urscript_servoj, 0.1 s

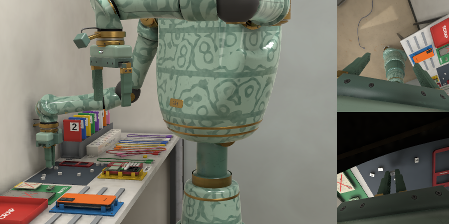R joints 2 25 23 74 55 -102 56, 311 -526 42, 0 -1 -100, -78 -62 0, 13. L joints 90 34 -89 102 124 -109 103, 442 135 360, 0 0 -100, 0 -100 0, 110. Torso joints 499. Base. Camera 1001 1070 503, -60 -78 -16, -79 61 0
servoj([0.0424, 0.4397, 0.3947, 1.2880, 0.9519, -1.7842, 0.9829]) # right
rq_move(226) # right
servoj([1.5677, 0.5885, -1.5604, 1.7749, 2.1576, -1.9086, 1.8012]) # left
rq_move(0) # left
set_torso([0.499])
set_base([0.000, 0.000, 0.0000])

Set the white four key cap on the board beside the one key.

servoj([-0.0153, 0.4425, 0.3889, 1.3892, 1.0039, -1.8385, 0.9127]) # right
rq_move(234) # right
servoj([1.5678, 0.5892, -1.5603, 1.7762, 2.1573, -1.9084, 1.8017]) # left
set_base([0.000, 0.000, -0.0001])
